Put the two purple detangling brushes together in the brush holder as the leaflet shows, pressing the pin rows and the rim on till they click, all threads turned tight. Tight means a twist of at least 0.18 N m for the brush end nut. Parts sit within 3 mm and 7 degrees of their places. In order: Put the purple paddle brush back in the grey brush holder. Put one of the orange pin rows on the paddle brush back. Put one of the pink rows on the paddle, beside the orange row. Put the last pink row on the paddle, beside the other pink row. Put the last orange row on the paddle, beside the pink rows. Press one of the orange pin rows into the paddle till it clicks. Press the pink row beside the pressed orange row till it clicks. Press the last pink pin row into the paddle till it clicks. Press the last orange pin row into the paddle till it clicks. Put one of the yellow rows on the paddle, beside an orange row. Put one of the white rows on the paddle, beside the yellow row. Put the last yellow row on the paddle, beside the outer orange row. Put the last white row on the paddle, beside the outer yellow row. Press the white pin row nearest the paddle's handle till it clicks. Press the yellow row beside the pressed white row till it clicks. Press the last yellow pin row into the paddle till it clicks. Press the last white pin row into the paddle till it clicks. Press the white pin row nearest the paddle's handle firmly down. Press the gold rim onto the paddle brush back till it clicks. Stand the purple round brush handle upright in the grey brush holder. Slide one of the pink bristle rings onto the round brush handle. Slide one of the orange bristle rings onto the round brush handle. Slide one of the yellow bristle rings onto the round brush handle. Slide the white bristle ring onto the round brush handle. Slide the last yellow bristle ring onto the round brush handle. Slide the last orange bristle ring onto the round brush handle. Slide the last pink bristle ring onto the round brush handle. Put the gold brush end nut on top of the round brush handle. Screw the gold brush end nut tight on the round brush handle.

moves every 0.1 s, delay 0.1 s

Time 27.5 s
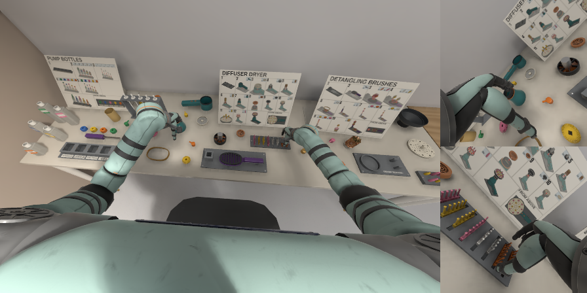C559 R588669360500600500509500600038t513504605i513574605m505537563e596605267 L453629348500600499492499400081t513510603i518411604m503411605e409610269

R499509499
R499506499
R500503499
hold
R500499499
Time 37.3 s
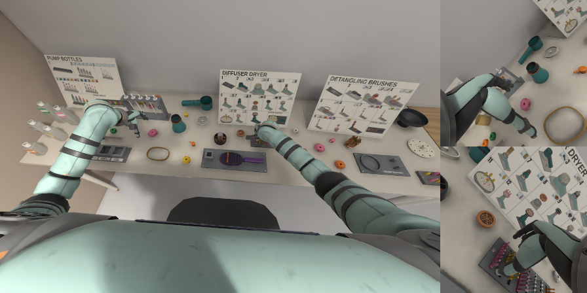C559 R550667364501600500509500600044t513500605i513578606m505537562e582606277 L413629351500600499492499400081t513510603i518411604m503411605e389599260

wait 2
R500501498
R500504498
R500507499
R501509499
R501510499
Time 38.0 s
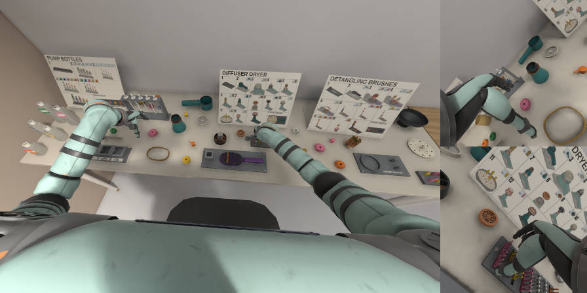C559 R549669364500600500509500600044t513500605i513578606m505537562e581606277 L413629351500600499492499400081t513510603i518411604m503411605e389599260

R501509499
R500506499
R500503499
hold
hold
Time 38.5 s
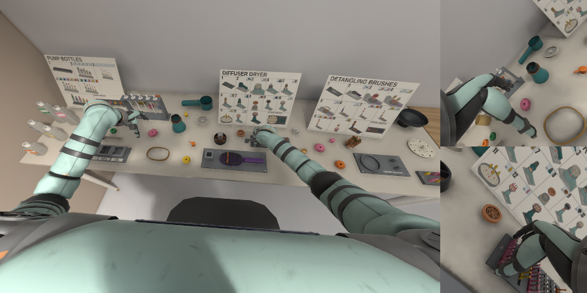C559 R549674364500600500509500600044t513500605i513578606m505537562e579606277 L413629351500600499492499400081t513510603i518411604m503411605e389599260

R501499499
hold
Rt500502500i500499500
Rt500504500i500497500
hold
Rt500504500i500497500
Rt500503500i500497500
Rt500503500i500497500
Rt500503500i500496500
Rt500501500i500499500
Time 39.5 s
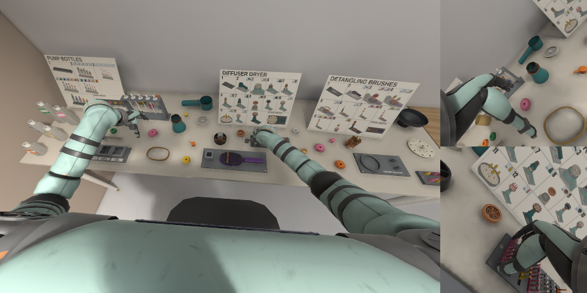C559 R549674364501600500509500600037t513506605i513573606m505537562e579606277 L413629351500600499492499400081t513510603i518411604m503411605e389599260

Rt500501500i500498500m500500498
Rt500502500
Rm500500497
Ri500498500
hold
R500497499i500497500m500500499
R500492499t500503500
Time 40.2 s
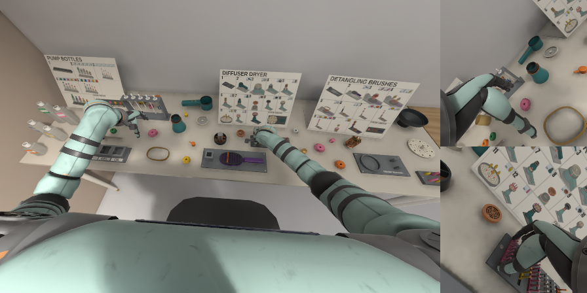C559 R549674364501600500509500600036t513506605i513573606m505537559e579606277 L413629351500600499492499400081t513510603i518411604m503411605e389599260

R500484498
R496474494
R490467490500500501500
R480467483e504504491
R472472476e497507489
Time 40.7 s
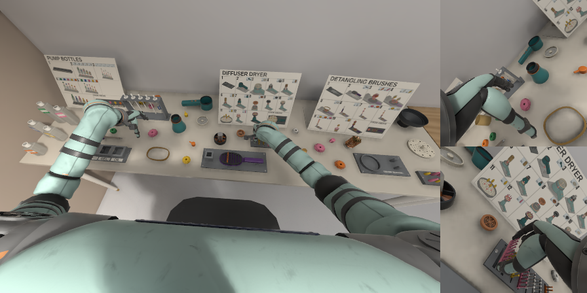C559 R546662361500600500509500600036t513506605i513573605m505537559e582607274 L413629351500600499492499400081t513510603i518411604m503411605e389599260

R465481471e488512487
R461491468500500500500e482514485
R459498466e478514484
R459503466e476513484
R464510470e478511485
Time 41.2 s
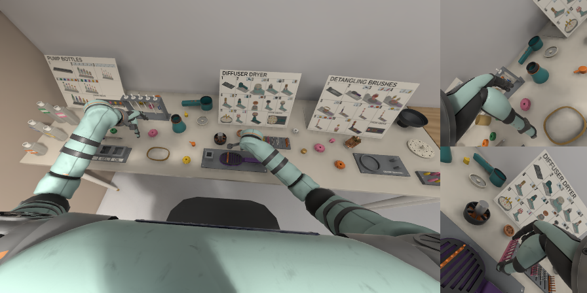C559 R525656344500600501509499600036t513506605i513573605m505537559e576614267 L413629351500600499492499400081t513510603i518411604m503411605e389599260

R470514474e481509488
R479513482
R488510490
R496505495
hold
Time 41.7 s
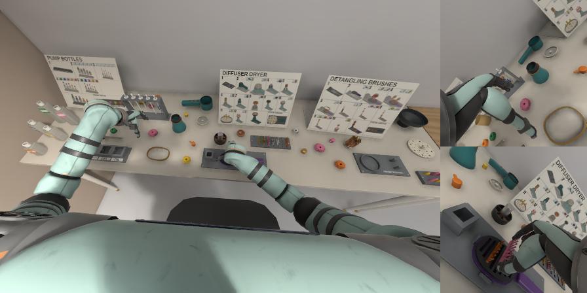C559 R513663334500600500509500600036t513506605i513573605m505537559e567618261 L413629351500600499492499400081t513510603i518411604m503411605e390599260

hold
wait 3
R501501499
R501504499500500499500
R500508500500501498500
R500511500500501498500
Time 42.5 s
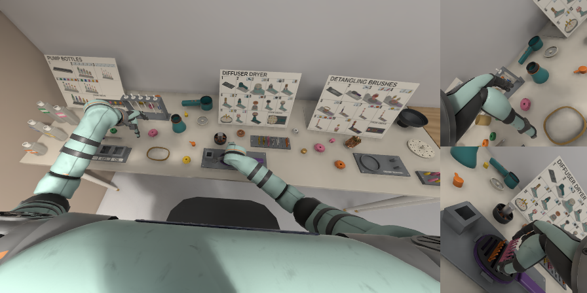C559 R513664334500600500509500600036t513506605i513573605m505537559e567618261 L413629351500600499492499400081t513510603i518411604m503411605e389599260

R501511499
R501509499
R501507499
R501505499
R501502499
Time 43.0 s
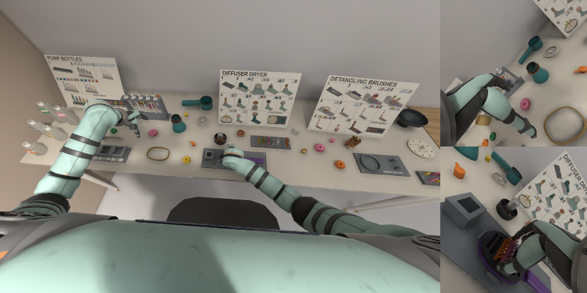C559 R513670334502600500509500600036t513506605i513573605m505537559e566618261 L413629351500600499492499400081t513510603i518411604m503411605e389599260

R501501499
hold
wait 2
Rt500501500i500499500
Rt500499500i500499500
Ri500501500
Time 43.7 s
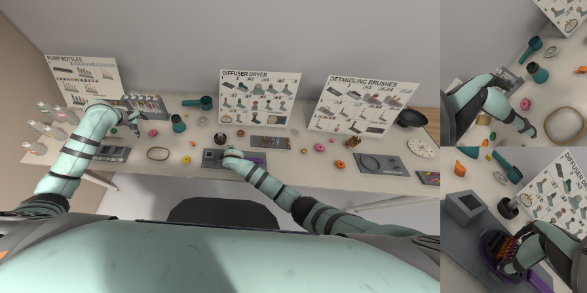C559 R513671334502600500509500600037t513506605i513573605m505537559e566618261 L413629351500600499492499400081t513510603i518411604m503411605e389599260

Rt500498500i500502500
Rt500498500i500503500
Rt500497500i500503500
Rt500497500i500503500m500500502
Rt500497500m500500503
hold
Ri500501500m500500502
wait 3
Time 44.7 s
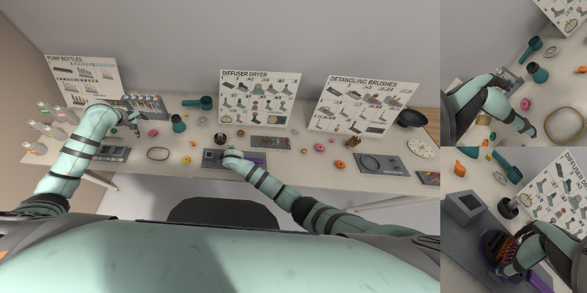C559 R513671334502600500509500600044t513500605i512578605m505537562e566618261 L413629351500600499492499400081t513510603i518411604m503411605e389599260

R501493499
R503486500
R509478503e508498502
R517474507
R529476513
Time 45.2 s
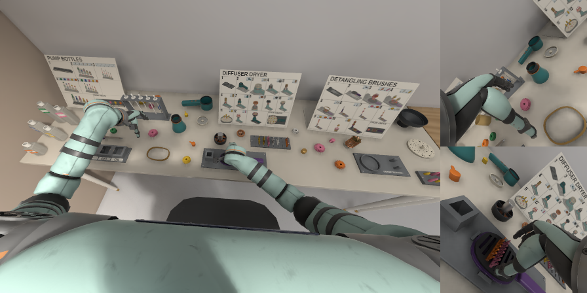C559 R516664336502600500509500600044t513500605i512578605m505537562e567618261 L413629351500600499492499400081t513510603i518411604m503411605e390599260

R539482518
R544489521500500501500
R547494523e531487510
R548497523e531485511
R548499523e528485510
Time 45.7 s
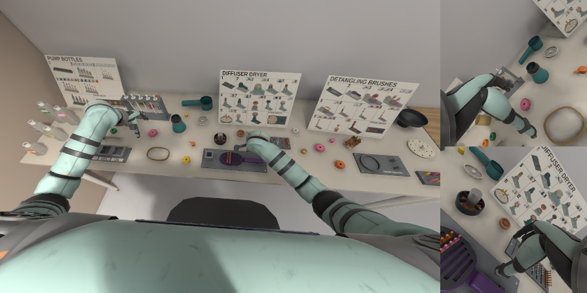C559 R540658348501600500509500600044t513500605i512578605m505537562e584612266 L413629351500600499492499400081t513510603i518411604m503411605e389599260

R548501522
R547504521501500501500
R542511519
R536516517
R526515512
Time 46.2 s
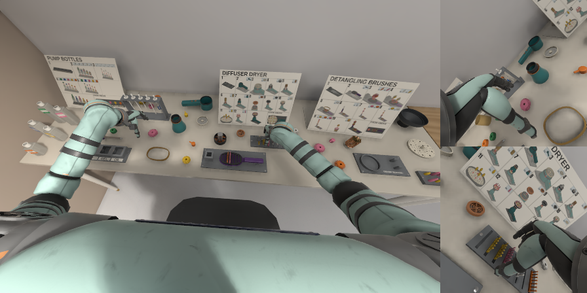C559 R562662359500600500509500600044t512500605i512578605m505537562e593606270 L413629351500600499492499400081t513510603i518411604m503411605e389599260

R517511507
R508506502
hold
hold
hold
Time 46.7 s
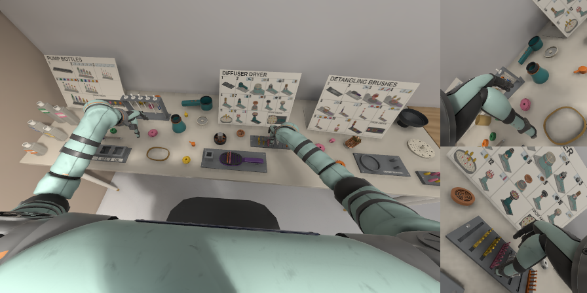C559 R569667362500600500509499600044t512500605i512578605m505537562e594604272 L413629351500600499492499400081t513510603i518411604m503411605e389599260

hold
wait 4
R500501499
R501504500499499501500
R501507500
R501509500
